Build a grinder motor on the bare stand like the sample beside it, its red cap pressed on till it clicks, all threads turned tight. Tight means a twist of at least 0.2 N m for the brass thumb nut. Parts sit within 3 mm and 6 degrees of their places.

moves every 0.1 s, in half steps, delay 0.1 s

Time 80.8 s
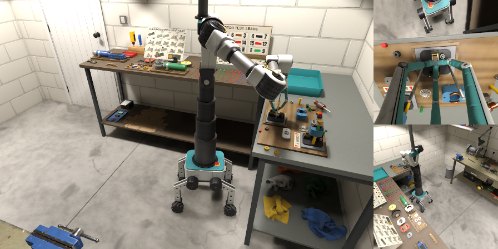C533 R629683568500600500583500556005t500489698i511505699m496502697e585607489

R493508504t501516494
R492506505t501516494
R493502504t501516494m503497499
Rt501516494i483482490
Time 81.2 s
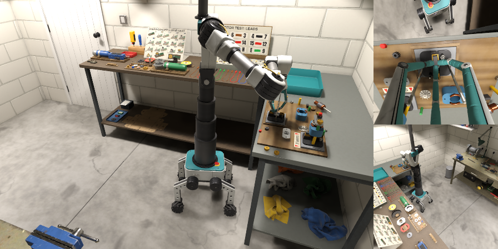C533 R629684569500600500583500556005t500489698i510505699m496502697e584608489

Rt501515494
Rt501515494
Rt501515494
Rt501515495
Rt501511496i487487493m503498498
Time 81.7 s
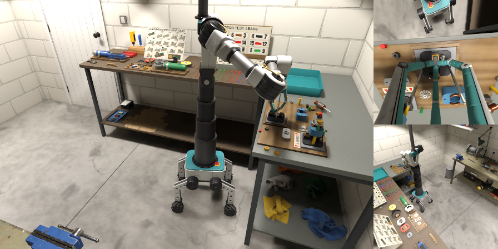C533 R629684569500600500583500556005t500489698i510506698m495502698e584608489

Rt500504499i496495498m501499500
Rt500499500i501500500m499500500
R496496505i501500500m499500500
R496492505t500498500i502500500m498501500
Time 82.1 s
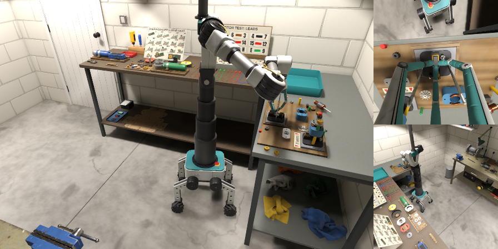C533 R628685569500600500583500556008t500488698i511507699m494503698e584608489

R498478504t500498500i502500500m498501500
R499466503t500495500i504502500m494503500
R498468501t500494500i504502500m492505501
Rt500496500
